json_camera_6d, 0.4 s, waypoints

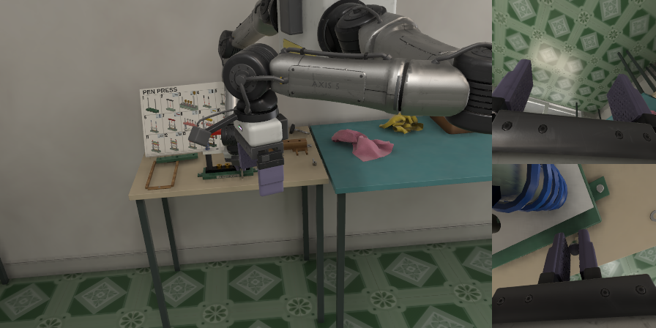R -18 5 1810, 17 61 77, 97 3 -24, 14. L 24 14 792, 8 89 45, -30 -41 86, 94. Base. Camera 1628, -8 -89 -45
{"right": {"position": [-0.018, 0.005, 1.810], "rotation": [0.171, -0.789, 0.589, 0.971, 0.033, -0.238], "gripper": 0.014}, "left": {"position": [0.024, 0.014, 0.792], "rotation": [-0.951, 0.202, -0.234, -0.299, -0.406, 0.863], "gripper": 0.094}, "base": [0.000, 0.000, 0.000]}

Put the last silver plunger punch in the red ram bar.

{"right": {"position": [-0.037, -0.113, 1.733], "rotation": [0.474, -0.751, 0.459, 0.822, 0.192, -0.535], "gripper": 0.000}, "left": {"position": [0.024, 0.014, 0.792], "rotation": [-0.951, 0.202, -0.234, -0.299, -0.406, 0.863], "gripper": 0.094}, "base": [0.000, 0.000, 0.000]}
